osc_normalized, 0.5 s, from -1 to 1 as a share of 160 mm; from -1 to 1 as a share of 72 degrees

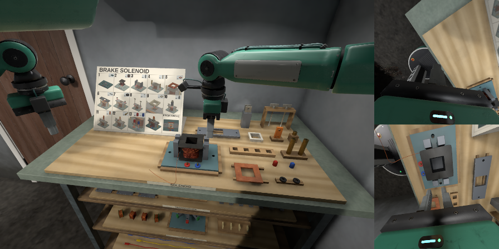R 404 -283 147, 1 0 -100, 99 -16 1, 25. L 377 194 177, 1 -1 -100, 64 -77 1, 0. Base. Camera -66 -195 448, 86 -2 -50, -3 -100 0

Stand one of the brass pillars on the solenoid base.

[0.042, -0.657, 0.102, 0.000, 0.005, 0.000, 0.48, -0.001, -0.003, 0.001, 0.000, 0.000, 0.000, 1.00, 0.000, 0.000, 0.000]
